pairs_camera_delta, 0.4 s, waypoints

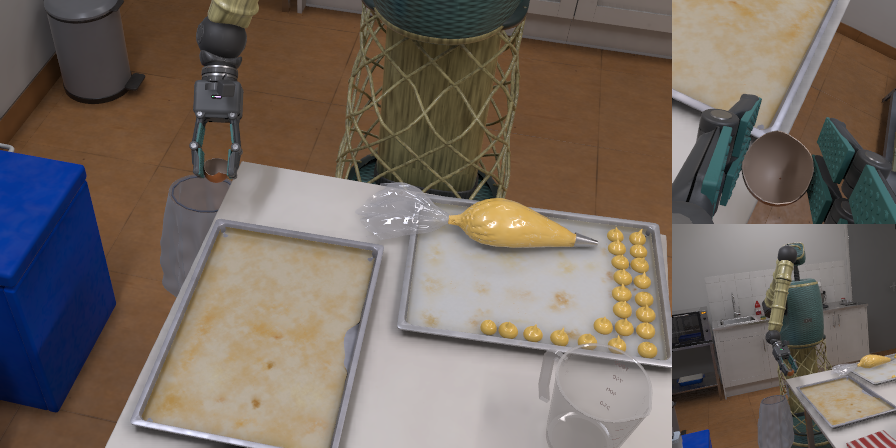R -209 -99 1534, -3 100 -8, -100 -3 -1, 45. Camera 1975, 2 -71 -71

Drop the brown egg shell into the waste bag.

position x=-31 y=-57 z=+76 rotation rx=+0.2 ry=-0.9 rz=-1.2 grip=-4
